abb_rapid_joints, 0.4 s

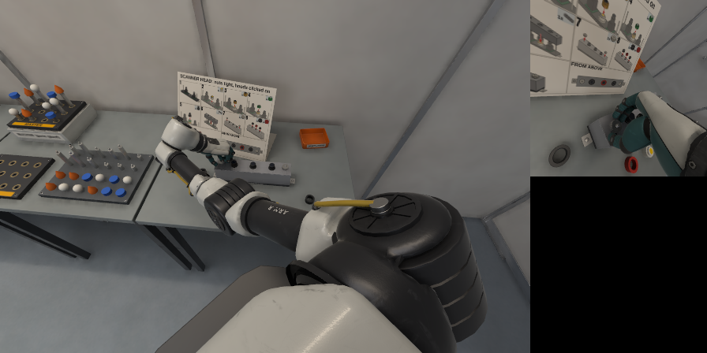R joints 46 -5 40 -40 -95 104, 570 -286 914, 0 0 -100, -18 -98 0, 28, tips 15 25 124, 24 68 125, 6 68 125, -10 41 64, -22 40 58. Torso joints 445. Base. Head -41 53. Camera 50 -52 1539, 45 -40 -80, -66 -75 0
MoveAbsJ [45.6,-5.2,39.9,-39.6,-94.9,104.3], vmax, fine, tool0;
g_MoveTo 27.7;
Set_thumb [15.0,25.2,124.4];
Set_index [23.9,67.8,125.1];
Set_middle [6.3,68.0,125.1];
Set_ring [-9.8,40.9,64.4];
Set_little [-21.8,39.6,58.5];
Set_torso [444.7];
Set_base [0.0,0.0,0.0];
Set_head [-41.2,52.8];

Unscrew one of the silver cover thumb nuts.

MoveAbsJ [46.3,-5.1,38.5,-39.3,-95.3,105.9], vmax, fine, tool0;
g_MoveTo 27.9;
Set_thumb [14.3,25.0,124.5];
Set_index [23.9,67.4,125.1];
Set_middle [6.3,68.0,125.0];
Set_ring [-9.8,39.9,65.9];
Set_little [-20.8,39.6,59.4];
Set_base [-0.1,-0.2,0.0];
